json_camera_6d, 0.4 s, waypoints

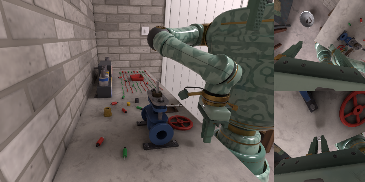R 218 144 450, -1 93 36, 12 -36 93, 12. L 198 -81 155, 0 94 35, -48 -31 82, 110. Base. Camera 334, 0 -94 -35
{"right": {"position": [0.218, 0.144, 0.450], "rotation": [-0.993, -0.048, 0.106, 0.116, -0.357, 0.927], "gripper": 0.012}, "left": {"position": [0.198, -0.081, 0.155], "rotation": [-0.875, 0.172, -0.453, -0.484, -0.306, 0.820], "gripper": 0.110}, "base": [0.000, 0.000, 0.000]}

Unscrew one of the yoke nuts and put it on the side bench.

{"right": {"position": [0.218, 0.174, 0.462], "rotation": [-0.992, -0.052, 0.116, 0.127, -0.346, 0.930], "gripper": 0.000}, "left": {"position": [0.198, -0.081, 0.155], "rotation": [-0.875, 0.171, -0.453, -0.484, -0.306, 0.820], "gripper": 0.110}, "base": [0.000, 0.000, 0.000]}
